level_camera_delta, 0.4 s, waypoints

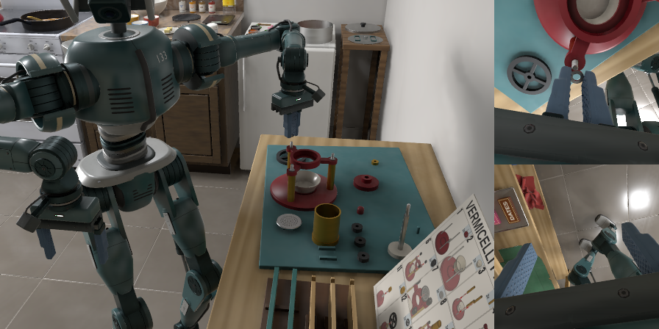R -333 594 690, -1 100 -1, -99 -1 13, 96. L 117 587 1189, 0 100 0, -84 0 -55, 14. Base. Camera 1608, -1 50 86, 100 1 0

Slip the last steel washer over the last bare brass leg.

R500500500 L501526500500500499486 B500500500
